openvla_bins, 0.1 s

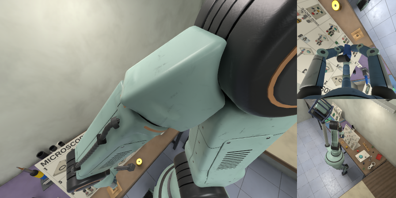R -152 292 459, -6 57 82, -42 73 -54, 16, tips 0 -15 146, 18 10 145, -11 6 146. Base. Camera 1543, 0 -70 -72

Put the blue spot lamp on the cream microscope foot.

131 122 130 127 137 138 2 128 128 128 128 128 128 128 128 128 128 128 128
